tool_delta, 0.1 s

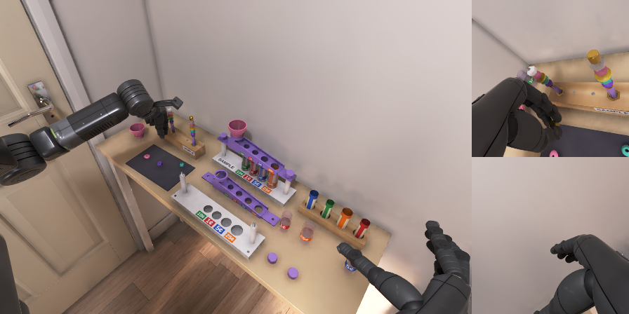R 212 322 184, -4 29 96, 96 -24 11, 96, tips 15 -12 123, 21 106 124, 4 106 125, -13 107 122, -28 104 102. L -237 554 710, 0 100 0, 1 0 -100, 4, tips 16 -36 125, 24 -54 125, 6 -57 126, -10 -41 61, -21 -40 55. Base. Camera 659, 1 68 73, 100 -2 0

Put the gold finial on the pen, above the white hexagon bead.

R500500500500500500500 L494482472500500482496t500494498i499502499m500504498r500500500l500500500 B500500500
